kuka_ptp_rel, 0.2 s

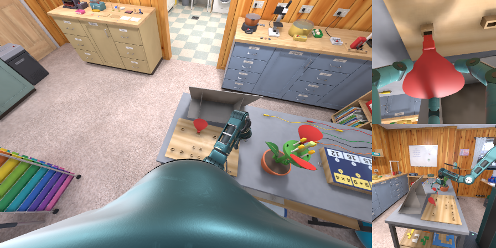R joints 31 24 85 -27 -96 -70, 506 -286 100, 47 -7 -88, 69 65 32, 70, tips 0 -43 152, 37 22 152, -38 22 152. Torso joints 799. Base. Camera 99 2 819, 53 2 -85, 3 -100 0

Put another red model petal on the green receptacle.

PTP_REL {A1 0.01, A2 0.31, A3 1.53, A4 -0.11, A5 -1.64, A6 -0.85}
GRIP(55.3)
